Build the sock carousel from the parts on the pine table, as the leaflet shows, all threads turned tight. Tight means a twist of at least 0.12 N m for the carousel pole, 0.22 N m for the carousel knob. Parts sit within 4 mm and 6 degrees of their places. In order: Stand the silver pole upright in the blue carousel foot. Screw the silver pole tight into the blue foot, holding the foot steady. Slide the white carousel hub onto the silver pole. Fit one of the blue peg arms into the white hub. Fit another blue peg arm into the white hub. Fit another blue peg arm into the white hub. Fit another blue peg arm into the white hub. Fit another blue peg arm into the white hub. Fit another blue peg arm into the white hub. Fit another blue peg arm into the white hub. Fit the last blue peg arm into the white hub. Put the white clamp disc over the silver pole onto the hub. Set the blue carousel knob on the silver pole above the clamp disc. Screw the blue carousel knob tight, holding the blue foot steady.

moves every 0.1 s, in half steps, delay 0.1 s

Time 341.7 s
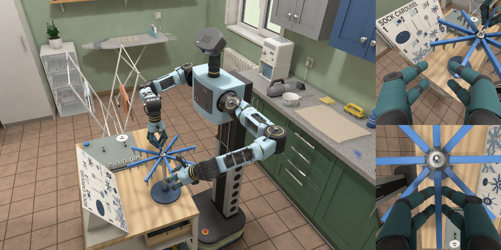C535 R461717516505599488408500460005t519489630i519510631m481511630r481489630e443683595 L483708447435564541553500585034t518525631i519475631m481475631r481525631e586668462

R501512504
R500512503
R501514502
R502514503
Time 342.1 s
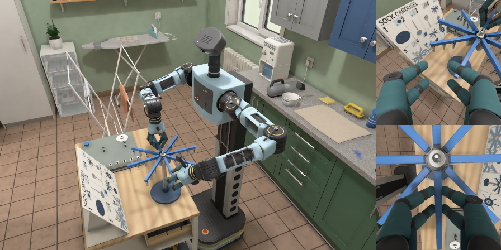C535 R461720516505599488408499460005t519489630i519510631m481511630r481489630e443684595 L483708447435564541553500585034t518525631i519475631m481475631r481525631e586668462

R502512503
R501508504
hold
hold
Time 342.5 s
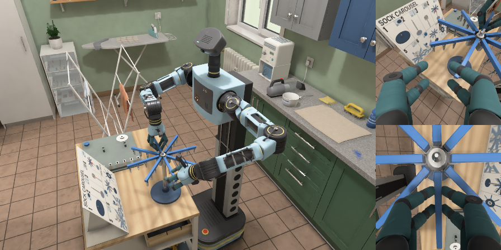C535 R461722516505599488408500460005t519489630i519510631m481511630r481489630e443685595 L483708447435564541553500585034t518525631i519475631m481475631r481525631e586668462

hold
Rt500511496i500482491m500483492r500517492
R501498502502500499500t500499500i500499500m500501500r500501500
Rt500498500i500502500m500502500r500498500
R501492502t500496500i500504500m500504500r500496500
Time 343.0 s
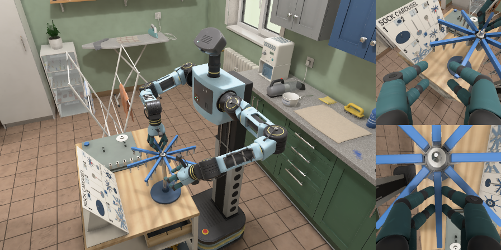C535 R461722516505599488408500460008t519487631i519512631m481513631r481488631e443685595 L483708447435564541553500585034t518525631i519475631m481475631r481525631e586668462

R501468504e498478494
R498442511
R484440543t500499500i500503500m500502500r500498500
R468454576t500495500i500507500m500506500r500494500e466482563
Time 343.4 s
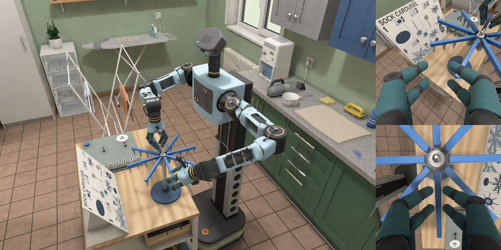C535 R461716516505599489408500460015t519484631i519515631m481516631r481485631e442682595 L483708447435564541553500585034t518525631i519475631m481475631r481525631e586668462

R455476596492510499500t500488500i500513500m500512500r500488500e460500595
R451490594485518496500r500489500e462508613
R450496582475528493500e473522617
R452496574473532490500
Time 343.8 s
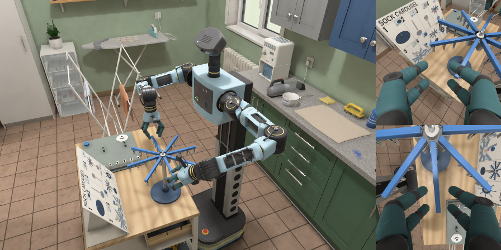C535 R453712530505598482406499466037t519473631i519526631m481526631r481474631e436681609 L483708447435564541553500585034t518525631i519475631m481475631r481525631e586668462

R453492568469534488500
R453492565470532485500m500501500
R453492565470532485500
R452494566471534484500
